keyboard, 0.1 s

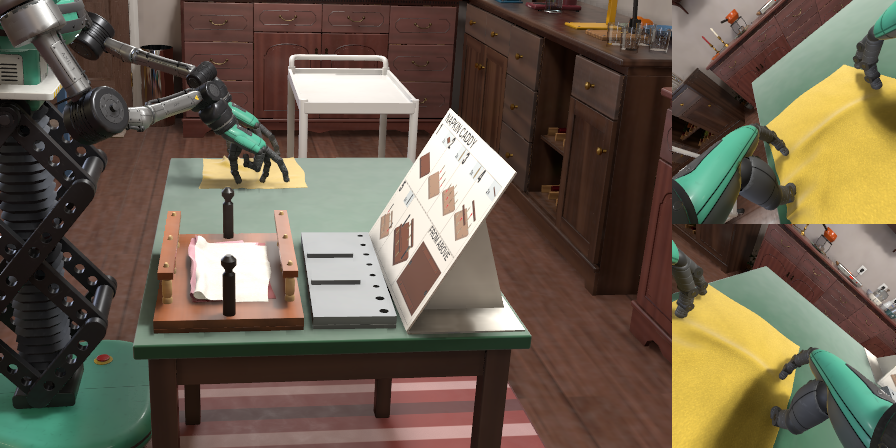R -181 626 2005, -1 100 3, 99 1 12, 68, tips 12 22 124, 21 77 125, 4 132 118, -10 38 59, -21 37 55. L -212 627 2199, 0 100 -5, -99 -1 -12, 67, tips 10 -22 124, 21 -77 126, 4 -131 118, -10 -38 58, -21 -37 55. Base. Camera 1406, 1 34 94, 100 -3 0

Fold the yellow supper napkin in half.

R> f1 x1 L> d1 f1
